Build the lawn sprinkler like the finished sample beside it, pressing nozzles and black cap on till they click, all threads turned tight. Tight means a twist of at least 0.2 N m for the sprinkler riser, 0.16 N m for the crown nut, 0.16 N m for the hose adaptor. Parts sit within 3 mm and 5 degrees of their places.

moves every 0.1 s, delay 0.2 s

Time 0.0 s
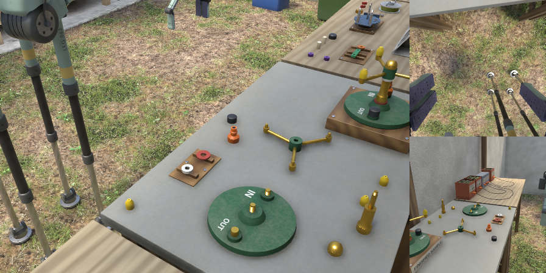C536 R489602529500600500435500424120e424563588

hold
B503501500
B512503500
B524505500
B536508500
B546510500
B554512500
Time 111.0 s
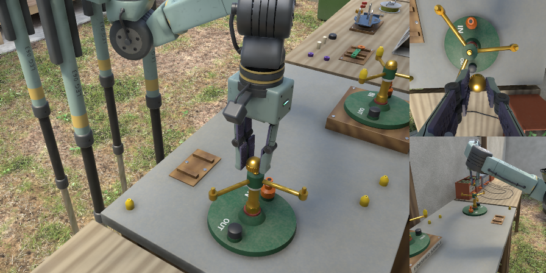C536 R522606379501600499581499442025e536558468

R502506505
hold
hold
hold
R501508501
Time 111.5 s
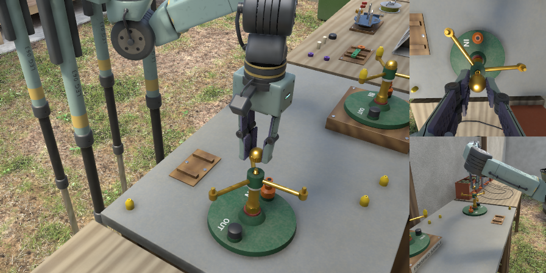C536 R524608387500600500582500442025e539559475

R501515501
R501517500
R500513500
R500511500e501502501
R500509500500503501500
R500504500500522501500
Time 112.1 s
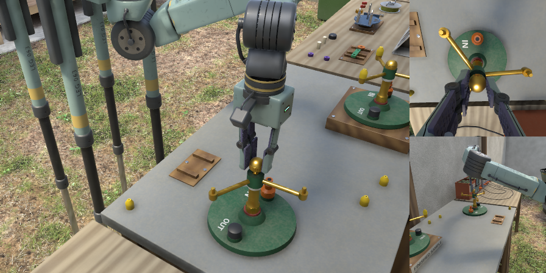C536 R525615387500600500582500442025e540562476

R500503500500542500500e505513499
R500503500500551500500
R500503500500553500500e505515498
R500503500500554500500
R500503500500554500500e504515497
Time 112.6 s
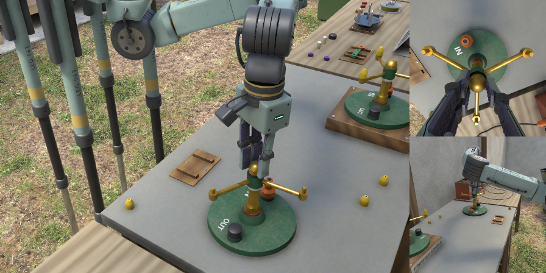C536 R524616387500600500542500409025e542567475

R500503500500553500500
R500503500500553500500e503513498
R500503500500554500500e502509498
R500503500500554500500e500499502
R500503500500554500500e499496501
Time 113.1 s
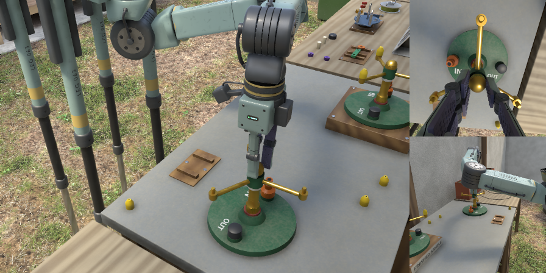C536 R524616387500600500446500416025e543574474

R500503500500554500500
R500503500500555500500e502508500
R500503500500554500500e500497503
R500503501500553500500e500498502
R500503501500553500500e501505499
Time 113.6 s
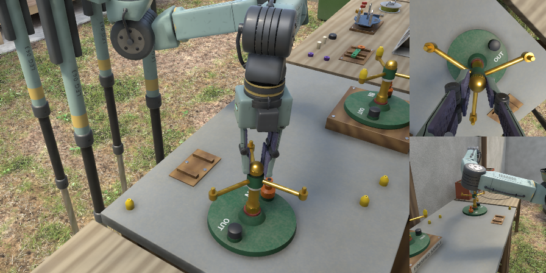C536 R524616387500600500400500501025e544575473

R500503500500554500500e500498502
R500503500500554500500e500498503
R500503500500553500500
R500503501500554500500e502508501
R500503501499554500500e500496504
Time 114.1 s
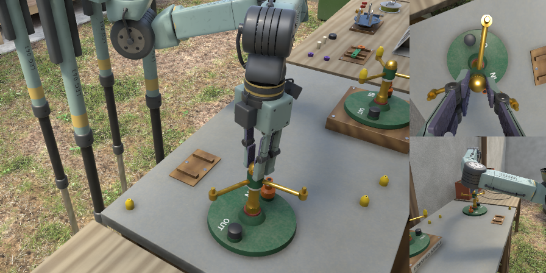C536 R524616387500600500447500585025e543573474

R500503500500555500500e500498502
R500503500500554500500e501505499
R500502500500555500500e500498502
R500502500500555500500e500498503
R500502500500554500500e501504501
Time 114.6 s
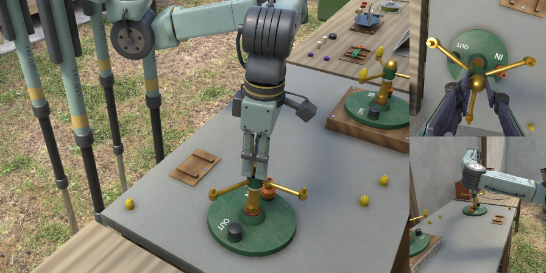C536 R524616387500600500543500590025e544574473

R500502500500554500500
R500502500500551500500e502510498
R500502500500532500500
hold
R500502500500502500500
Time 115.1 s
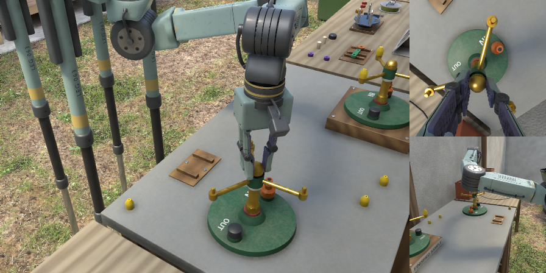C536 R525616387500600500599500513025e544576473

hold
R500502500500500500510
hold
hold
hold
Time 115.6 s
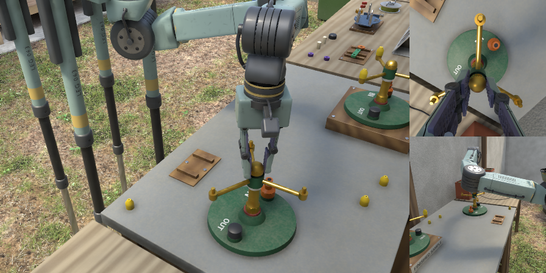C536 R525616387500600500600500503025e544577473

R500500501500497500500
R500500501500477500500
R500500500500456500500e499492503
R500500500500446500500
R500499500500445500500e497486504
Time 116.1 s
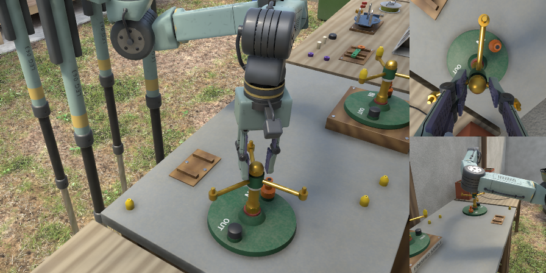C536 R525617387500600500599500517035e544577473

R500499500500444500500
R500499500500445500500e497487504
R500500500500445500500
R500500500500445500500e496486504
R500500500500446500500
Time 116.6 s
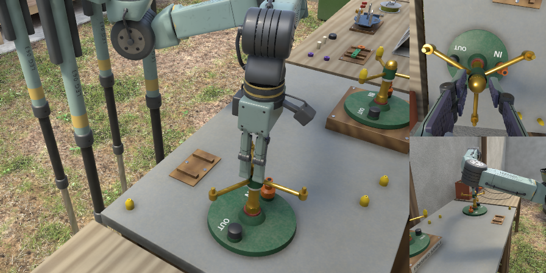C536 R525617387500600500535500594035e543570475

R500499500500445500500e495484503
R500500500500444500500e499495502
R499500500500445500500
R499500499500445500500e501503500
R500500499500445500500
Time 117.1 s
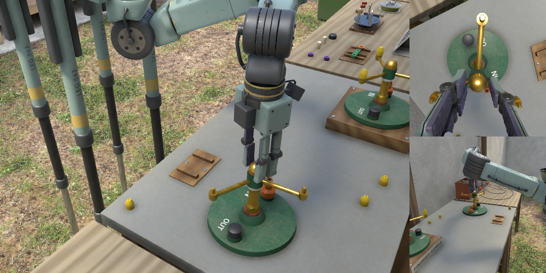C536 R525617387500600500436500577035e541564476

R500500500500444500500
R500500500500445500500e501503501
R500499500500446500500
R500500500500445500500e501503500
R500500500500444500500
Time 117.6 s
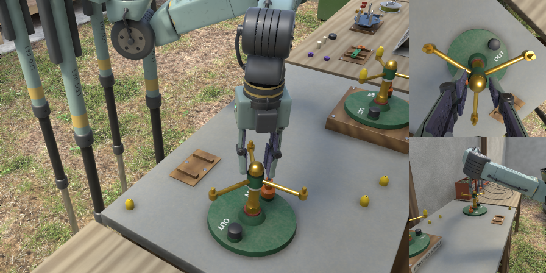C536 R524617387500600500401500484035e541564476

R500500500500445500500
R501500500500445500500e501502500
R501499500500444500500
R500500499500444500500e501503500
R500500500500449500500e501504500
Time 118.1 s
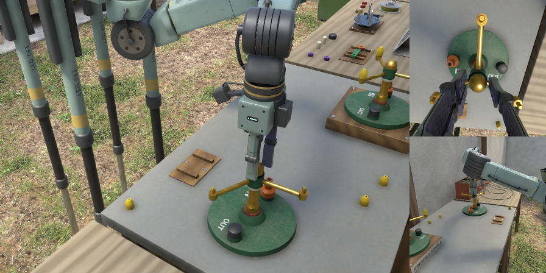C536 R524616387500600500464500407035e541563476

R500500500500469500500
R500500500500489500500
hold
hold
R500500500500500500465
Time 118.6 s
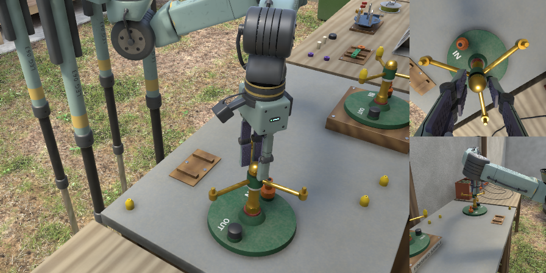C536 R525616387500600500534500406035e541564475

hold
hold
hold
hold
hold
